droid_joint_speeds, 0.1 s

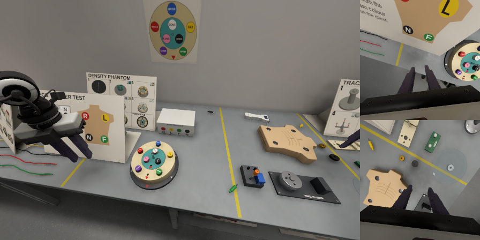R joints 110 78 -111 60 -85 91 -120, 410 -651 129, 0 1 -100, -98 -19 0, 54. L joints 120 72 -118 116 -81 87 -120, 390 348 137, 0 0 -100, 32 -95 0, 33. Torso joints 397. Base. Head 0 41. Camera 154 0 514, 75 0 -66, 0 -100 0

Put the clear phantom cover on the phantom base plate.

[0.04, 0.30, 0.09, -0.28, -0.17, 0.07, -0.37, 0.58, 0.00, 0.00, 0.00, 0.00, 0.00, 0.00, 0.00, 0.74, 0.000, 0.000, 0.000, 0.00, 0.00, 0.00]
